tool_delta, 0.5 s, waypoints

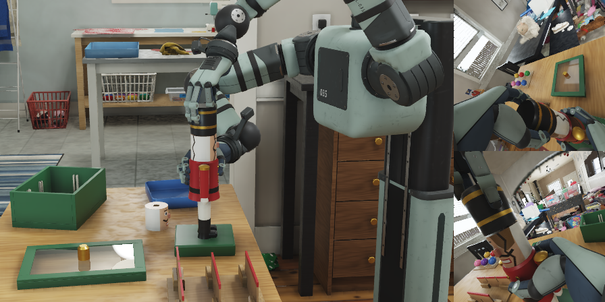R -45 373 1291, 6 25 -97, -100 -1 -6, 50, tips 13 8 105, 18 71 105, 3 72 106, -10 72 102. L -46 260 1293, 0 100 -1, 48 1 88, 50, tips 12 -8 104, 20 -71 105, 5 -71 105, -8 -36 47. Base. Camera 530, 0 25 97, 100 0 0

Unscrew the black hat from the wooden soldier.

R501500501501499500485t503533493i499482497m501489498r500495500 L498501501499500627505t500503500i500498500m500499500r500502505 B500500500
